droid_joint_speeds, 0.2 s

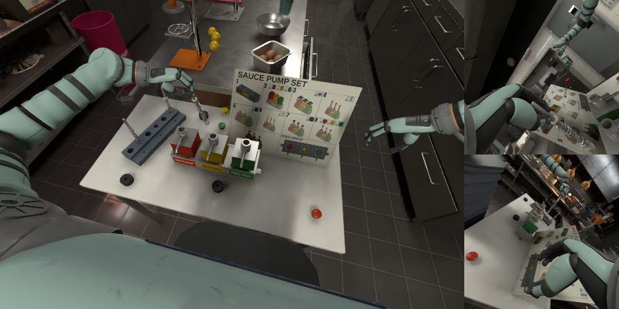R joints 36 69 -29 97 129 -86 -25, 441 -298 288, 0 0 -100, 26 97 0, 44, tips 12 11 105, 18 67 106, 3 67 106. L joints 28 66 -25 94 147 -59 -52, 478 249 323, 21 -51 -83, -32 77 -55, 0, tips 12 -35 104, 21 -49 105, 5 -44 104. Torso joints 385. Base. Head 14 57. Camera 69 17 703, 51 13 -85, 24 -97 0

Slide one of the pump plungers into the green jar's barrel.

[-0.01, -0.01, 0.00, 0.00, -0.01, 0.01, -0.01, 0.45, 0.000, 0.000, 0.000, 0.000, 0.000, 0.000, 0.000, 0.000, 0.000, 0.23, -0.50, 0.10, -0.05, 0.09, -0.67, 0.18, 1.00, 0.000, 0.000, 0.000, -0.001, -0.009, 0.006, 0.000, 0.005, -0.001, 0.006, 0.000, 0.000, 0.00, 0.00, 0.00]
